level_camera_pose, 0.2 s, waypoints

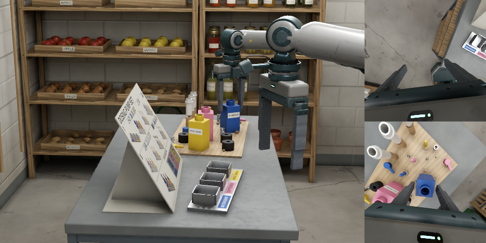R 186 576 2245, 0 100 0, 92 0 39, 74. L 214 425 1252, 0 100 0, -36 0 93, 128. Base. Camera 679, 0 27 96, 100 0 0
R547644811500600500592500539074 L553606563500600500464500593128 B500500500

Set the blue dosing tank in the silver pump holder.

R546645811500600500592500539074 L554606563500600500464500593128
